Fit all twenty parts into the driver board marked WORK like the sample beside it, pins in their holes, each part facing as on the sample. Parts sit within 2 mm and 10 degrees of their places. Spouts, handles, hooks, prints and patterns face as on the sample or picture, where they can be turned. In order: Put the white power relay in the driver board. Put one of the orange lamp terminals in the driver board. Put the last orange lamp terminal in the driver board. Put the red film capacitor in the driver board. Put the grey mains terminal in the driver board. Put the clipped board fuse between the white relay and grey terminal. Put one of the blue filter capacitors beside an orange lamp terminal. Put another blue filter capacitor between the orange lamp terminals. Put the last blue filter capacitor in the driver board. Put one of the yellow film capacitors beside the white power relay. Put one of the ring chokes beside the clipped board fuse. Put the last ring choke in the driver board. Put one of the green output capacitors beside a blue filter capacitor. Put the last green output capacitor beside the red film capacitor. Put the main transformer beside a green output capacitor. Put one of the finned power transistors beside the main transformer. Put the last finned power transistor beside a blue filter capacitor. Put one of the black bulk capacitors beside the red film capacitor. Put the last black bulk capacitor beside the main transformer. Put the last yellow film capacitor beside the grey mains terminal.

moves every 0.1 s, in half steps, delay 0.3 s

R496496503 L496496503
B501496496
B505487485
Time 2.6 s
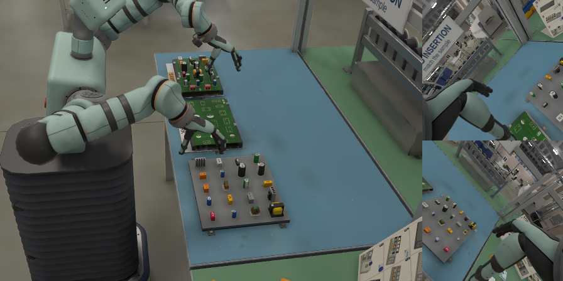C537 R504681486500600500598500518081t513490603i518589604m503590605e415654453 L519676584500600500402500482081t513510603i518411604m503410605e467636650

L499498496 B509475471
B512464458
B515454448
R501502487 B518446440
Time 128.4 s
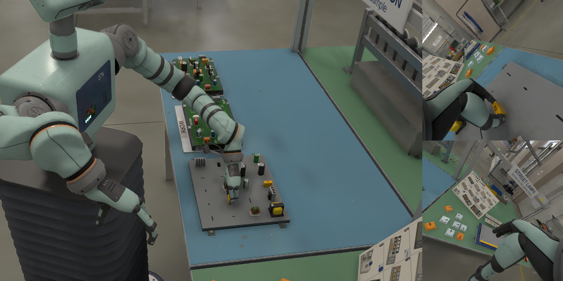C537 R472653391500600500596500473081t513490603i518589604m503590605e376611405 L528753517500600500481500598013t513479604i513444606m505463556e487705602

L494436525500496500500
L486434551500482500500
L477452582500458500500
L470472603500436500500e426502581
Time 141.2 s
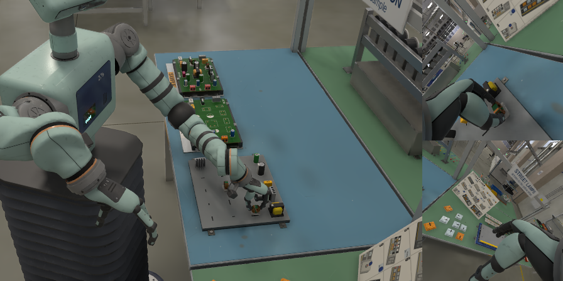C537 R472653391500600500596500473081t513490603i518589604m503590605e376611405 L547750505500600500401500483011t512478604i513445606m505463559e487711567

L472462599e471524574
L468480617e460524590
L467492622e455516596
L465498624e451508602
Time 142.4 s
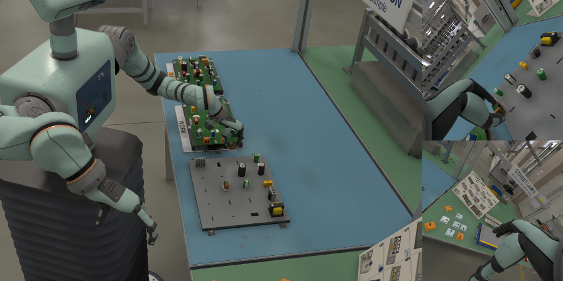C537 R472653391500600500596500473081t513490603i518589604m503590605e376611405 L530736565500600500401500483011t513478605i512445606m506463555e462711619

L466498618
L466498621
L466498621
L466498618
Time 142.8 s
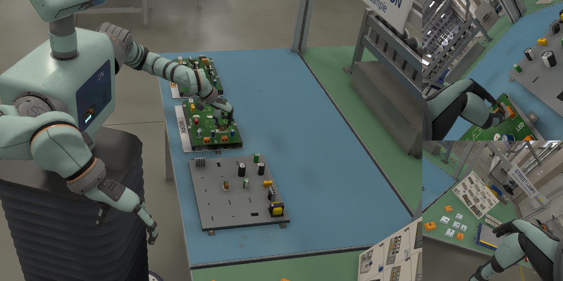C537 R472652391500600500596500473081t513490603i518589604m503590605e376611405 L522736595500600500401500483011t513478605i512445606m506463555e444696638

L466498618
L468504614
L471512604
L477522580
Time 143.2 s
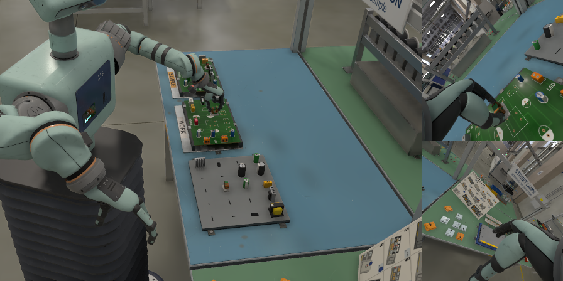C537 R472652391500600500596500473081t513490603i518589604m503590605e376611405 L515736618500600500401500483011t513478605i512445606m506463555e427680647

L484530555
L492528529
L497520510
L500510500
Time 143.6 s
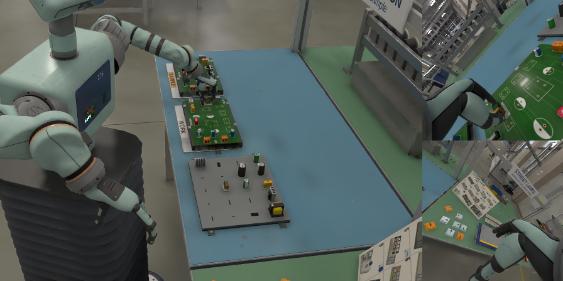C537 R471652391500600500596500473081t513490603i518589604m503590605e376611405 L509740641500600500401500483011t513478605i512445606m506463555e418671648

hold
hold
hold
hold
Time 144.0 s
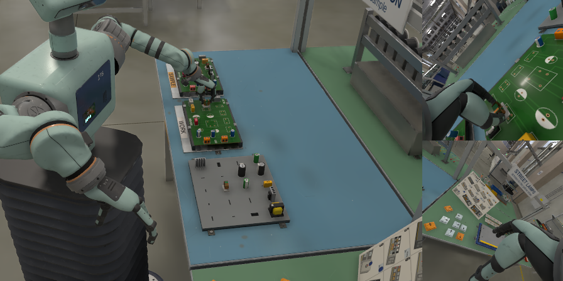C537 R472652391500600500596500473081t513490603i518589604m503590605e376611405 L508744644500600500401500483011t513478605i512445606m506463555e417673648

hold
L502496499
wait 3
L499502498
L498506497499500498500
L499506498
L498504501
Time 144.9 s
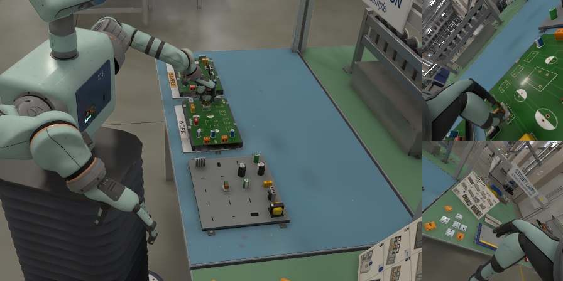C537 R472652391500600500596500473081t513490603i518589604m503590605e376611405 L508744644500600500401500483011t513478605i512445606m506463555e417673648

hold
L500502500
L500502500
L500502500
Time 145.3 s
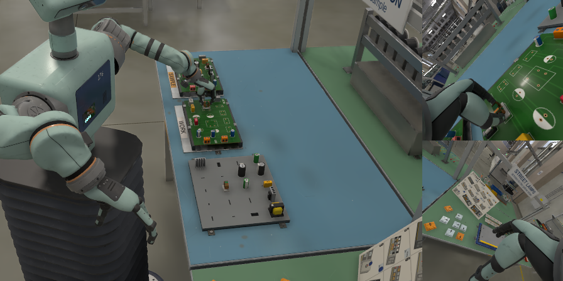C537 R472652391500600500596500473081t513490603i518589604m503590605e376611405 L508745643501600499401500483011t513478605i512445606m506463555e417675647

L500504500
L499504498
hold
hold
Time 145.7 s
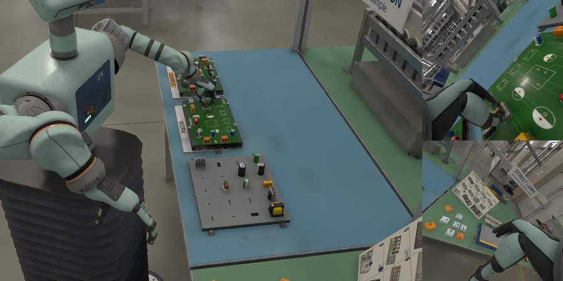C537 R471652391500600500596500473081t513490603i518589604m503590605e376611405 L508746644501600499401500483011t513478605i512445606m506463555e417675647

L500498500
L500494500
L500494500
L500496500499502498500
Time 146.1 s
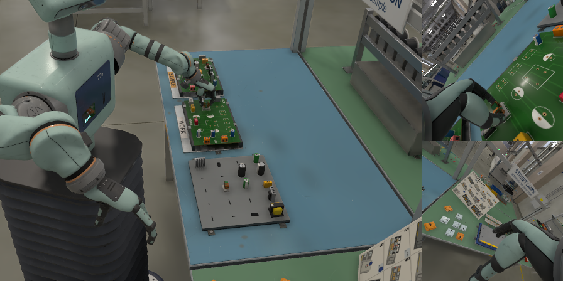C537 R471652391500600500596500473081t513490603i518589604m503590605e376611405 L508747643501600499401501483011t513478605i512445606m506463555e417675647

L500498500
L500500500
L500502500
L501504502
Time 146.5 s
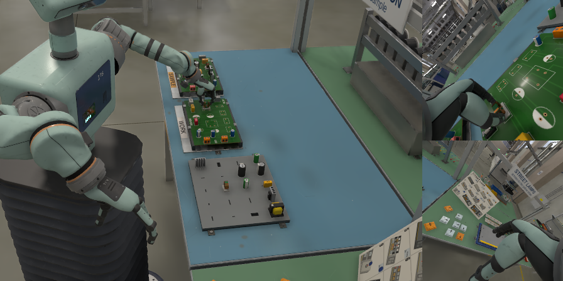C537 R472652391500600500596500473081t513490603i518589604m503590605e376611405 L508746644501600499401501484011t513478605i512445606m506463555e417675647

L501504502t499494498i501507498
L500506500
L500508500
hold
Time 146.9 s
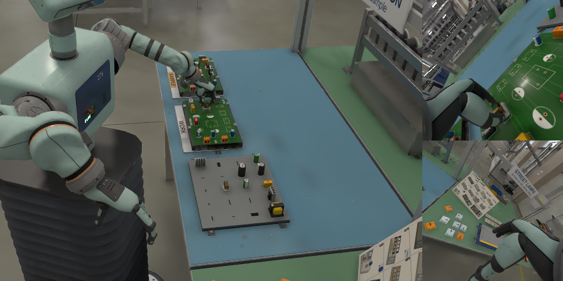C537 R471652391500600500596500473081t513490603i518589604m503590605e376611405 L508746644501600499401501484011t513478605i512445606m506463555e417675647

L501500502
L500498500
hold
Lt502494499i501505499
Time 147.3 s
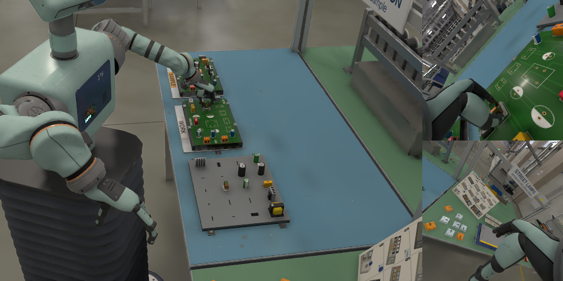C537 R472652391500600500596500473081t513490603i518589604m503590605e376611405 L508748644501600499401501484010t512477604i513446605m506463555e417676647

hold
L500496500
L500494500
L500494500500496500500
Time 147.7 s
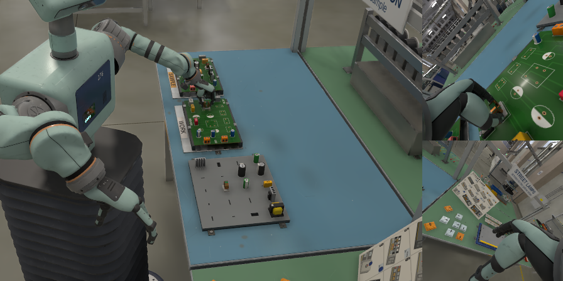C537 R472652391500600500596500473081t513490603i518589604m503590605e376611405 L508748644501600499401501484009t512477604i513446605m506463555e417676647

L499496498499494498500
L499500498499496498500
L502502499
hold
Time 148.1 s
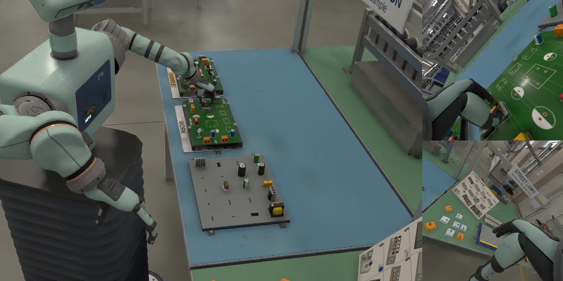C537 R472652391500600500596500473081t513490603i518589604m503590605e376611405 L508748644501600499402501482009t513476604i513446605m506463555e417676647

hold
L500500500
hold
L501498502
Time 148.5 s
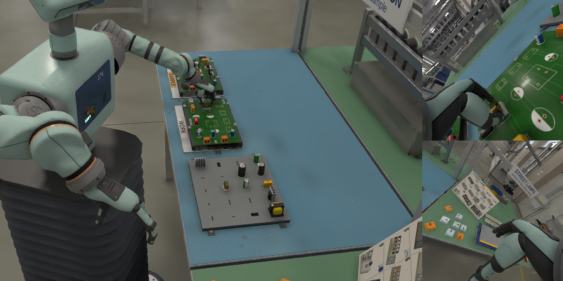C537 R472652391500600500596500473081t513490603i518589604m503590605e376611405 L509748643502600498402502481009t513476604i513446605m506463555e417677646

L500498503
L498498501
hold
L499498498
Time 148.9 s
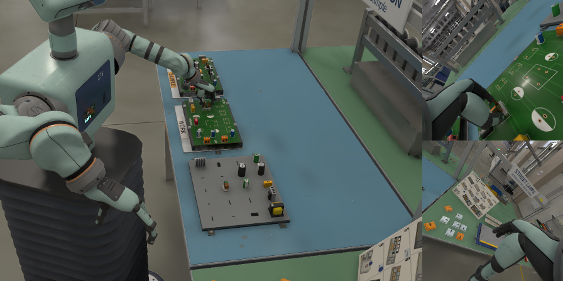C537 R471652391500600500596500473081t513490603i518589604m503590605e376611405 L509748644502600498402502481009t513476604i513446605m506463555e417678646

hold
hold
L502500499
hold
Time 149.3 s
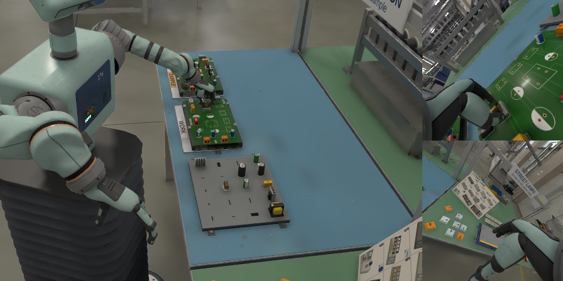C537 R472652391500600500596500473081t513490603i518589604m503590605e376611405 L508748644502600498402502481009t513476604i513446605m506463555e417678646

L501498502
L498500501
L498502501
hold
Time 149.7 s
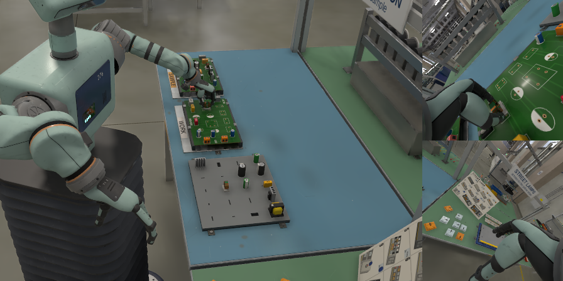C537 R471652391500600500596500473081t513490603i518589604m503590605e376611405 L509748643502600498402502481009t513476604i513446605m506463555e417678646

hold
L500498500
L500494500
L498494501499504498500
L498496501497508500500
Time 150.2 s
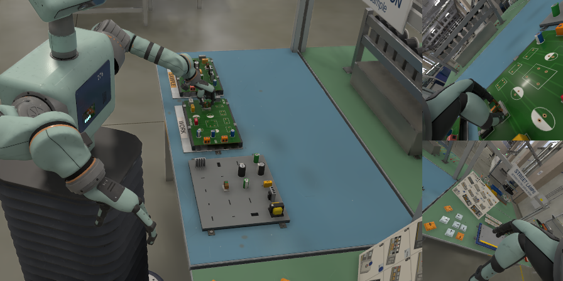C537 R471652391500600500596500473081t513490603i518589604m503590605e376611405 L508748644502600498402502481009t513476604i513446605m506463555e417678646

hold
L499500498
hold
L502500499
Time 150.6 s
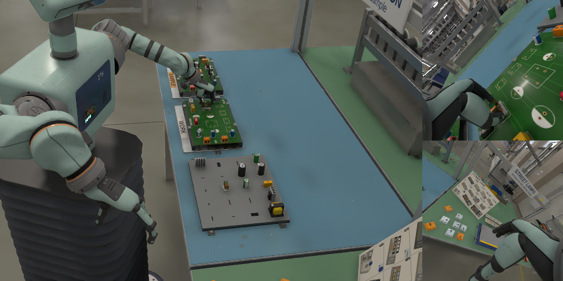C537 R472652392500600500596500473081t513490603i518589604m503590605e376611405 L508748644502600497401502484009t513476604i513446605m506463555e417675647

hold
hold
L501500502
L500500503
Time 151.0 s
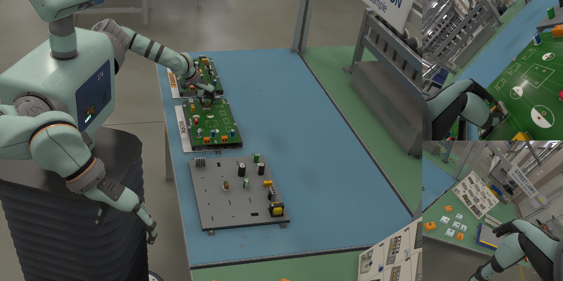C537 R471652391500600500596500473081t513490603i518589604m503590605e376611405 L508748644502600497401502484009t513476604i513446605m506463555e417675647

hold
L498500501
L499498498
hold
hold
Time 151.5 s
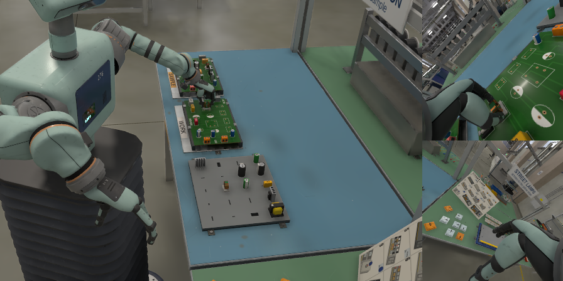C537 R472652391500600500596500473081t513490603i518589604m503590605e376611405 L508749644502600497401502484009t513476604i513446605m506463555e418675647

L500498497
L502498499
L501498502
hold
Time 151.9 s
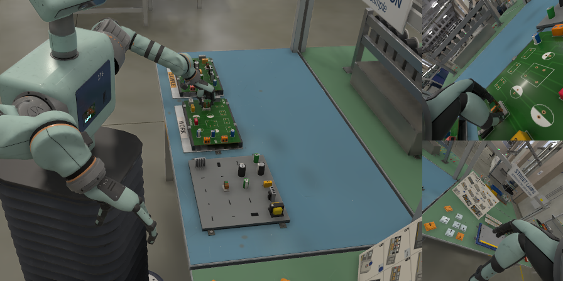C537 R472652391500600500596500473081t513490603i518589604m503590605e376611405 L508749644502600497401502484009t513476604i513446605m506463555e417675647

L500500500
L499500498
hold
hold
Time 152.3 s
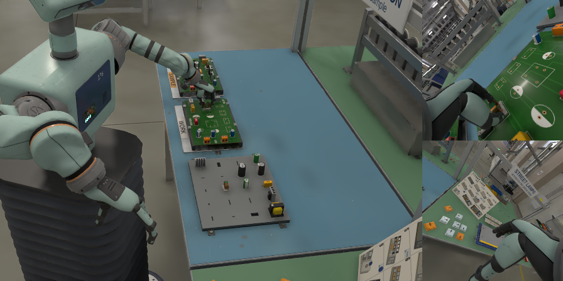C537 R472652391500600500596500473081t513490603i518589604m503590605e376611405 L508749644502600497401502484009t513476604i513446605m506463555e418676647

L500500500
hold
L500500500
L500502500
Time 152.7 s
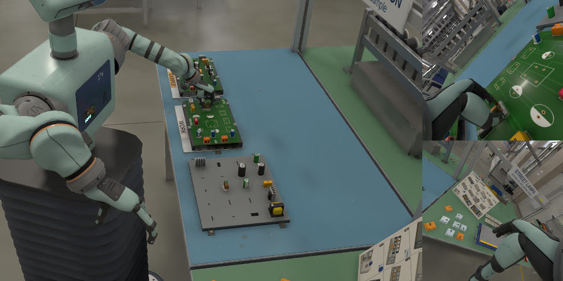C537 R472652391500600500596500473081t513490603i518589604m503590605e376611405 L508749644502600497401502484009t513476604i513446605m506463555e418676647

Lt501496499i501506498
hold
hold
Lt500498500i500503500
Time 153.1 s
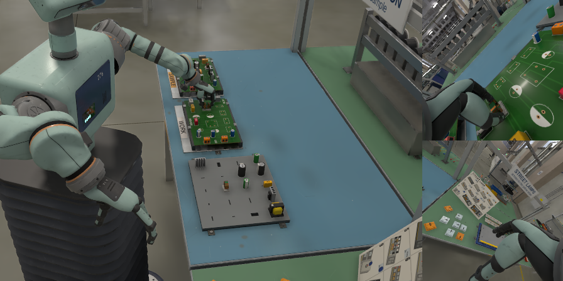C537 R471652391500600500596500473081t513490603i518589604m503590605e376611405 L508750644502600497401502484009t513476604i513446605m506463555e418676647

Lt500499500i500500501
Lt500501500i500499500
Lt500502500i500498500
Lt500502500i500497500
Lt500503500i500496500
Lt500506500i500492500m500500502
Li500491500m500500504
Li500492500m500500505
Lt500501500i500498500m500500505
